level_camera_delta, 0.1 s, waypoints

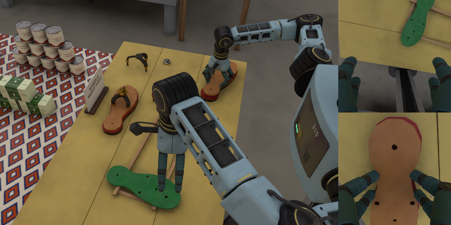R 223 917 1041, 1 100 1, -88 0 48, 43, tips 18 -29 130, 19 30 131, -19 39 131, -19 -40 131. L 21 635 433, 0 100 0, 7 0 100, 112, tips 19 66 131, 19 -66 131, -19 -66 131, -19 66 131. Base. Camera 957, 2 73 68, 100 -2 0

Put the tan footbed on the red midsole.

R498501500500500500485t500515496i500477493m500468493r500531494 L500500500500500500500 B501501500
